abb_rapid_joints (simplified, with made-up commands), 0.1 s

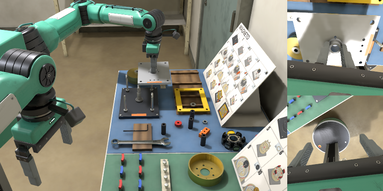R joints 110 41 -82 125 -65 98 -92, 403 -130 284, 0 0 -100, 0 -100 0, 110. L joints 111 95 -106 112 89 -95 28, 418 564 134, 0 1 -100, 18 -98 -1, 26. Torso joints 581. Base. Camera 730 -471 731, -27 78 -57, 95 31 -2
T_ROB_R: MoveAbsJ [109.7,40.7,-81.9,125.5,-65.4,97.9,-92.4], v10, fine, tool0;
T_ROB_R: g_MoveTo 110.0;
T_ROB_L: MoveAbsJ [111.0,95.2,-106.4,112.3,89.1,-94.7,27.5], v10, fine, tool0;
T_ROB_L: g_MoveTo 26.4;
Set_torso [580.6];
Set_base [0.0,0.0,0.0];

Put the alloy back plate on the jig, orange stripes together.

T_ROB_R: MoveAbsJ [109.6,40.7,-82.0,125.6,-65.6,97.7,-92.4], v20, fine, tool0;
T_ROB_L: MoveAbsJ [115.6,97.5,-110.4,122.0,89.2,-96.0,35.3], v400, fine, tool0;
T_ROB_L: g_MoveTo 0.0;
Set_torso [582.9];
Set_base [0.1,0.0,0.0];
